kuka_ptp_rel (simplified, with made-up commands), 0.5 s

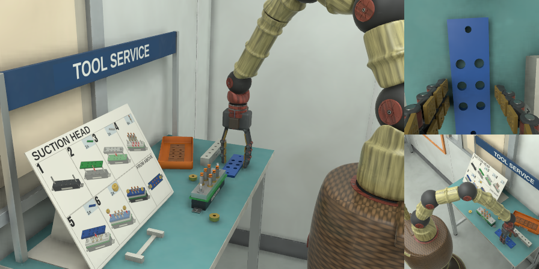R joints 31 28 37 80 0 35 -128, 540 -308 22, -1 1 -100, 99 11 -1, 68. Torso joints 251. Base. Camera 45 985 605, 41 -85 -34, -90 -44 3

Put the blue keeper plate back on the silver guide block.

GRIP(44.1)
